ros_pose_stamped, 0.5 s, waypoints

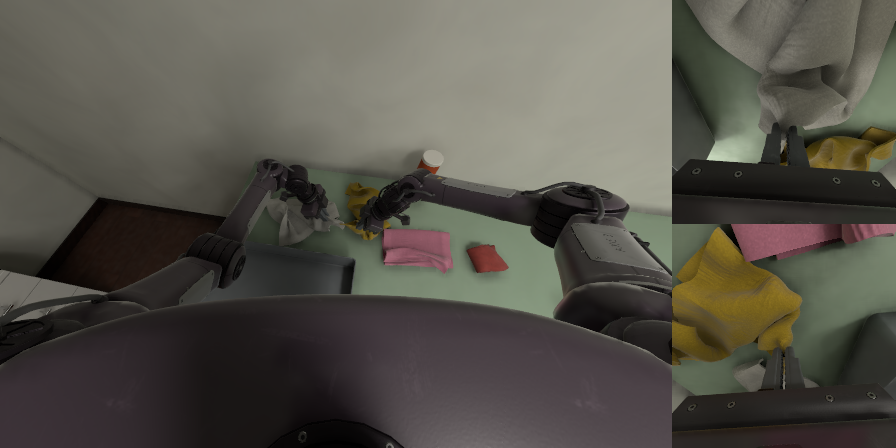R 488 -85 72, 8 40 -91, -99 17 -1, 3. L 525 39 71, -7 -36 -93, 98 -20 0, 7. Base. Head 0 62. Camera 121 -1 782, 47 0 -89, 0 -100 0
right_pose: {position: {x: 0.4883, y: -0.0852, z: 0.0723}, orientation: {x: -0.631, y: 0.748, z: 0.131, w: 0.162}}
right_gripper: {position: 0.0029}
left_pose: {position: {x: 0.5253, y: 0.0393, z: 0.0710}, orientation: {x: 0.760, y: 0.622, z: -0.144, w: 0.120}}
left_gripper: {position: 0.0066}
base: {forward: 0.0000, left: 0.0000, turn_left: 0.000}
head: {pan: 0.001, tilt: 1.082}

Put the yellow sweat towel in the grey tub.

right_pose: {position: {x: 0.4858, y: -0.0959, z: 0.0694}, orientation: {x: -0.631, y: 0.752, z: 0.121, w: 0.147}}
right_gripper: {position: 0.0004}
left_pose: {position: {x: 0.5317, y: 0.0618, z: 0.0715}, orientation: {x: 0.757, y: 0.630, z: -0.133, w: 0.108}}
left_gripper: {position: 0.0003}
